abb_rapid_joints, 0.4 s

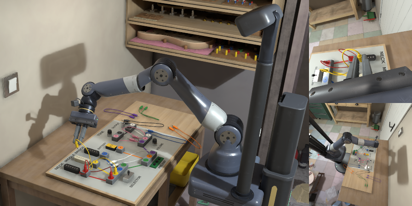R joints -12 57 52 47 76 -102, 615 284 143, -14 69 -71, 98 19 -1, 11. Torso joints 508. Base. Camera -272 1505 1035, 37 -82 -43, -90 -43 5
MoveAbsJ [-12.4,57.0,51.5,46.8,76.1,-101.9], vmax, fine, tool0;
g_MoveTo 10.8;
Set_torso [508.1];
Set_base [0.0,0.0,0.0];

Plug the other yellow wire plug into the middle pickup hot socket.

MoveAbsJ [-9.0,48.5,68.1,48.7,73.1,-110.4], vmax, fine, tool0;
g_MoveTo 0.0;
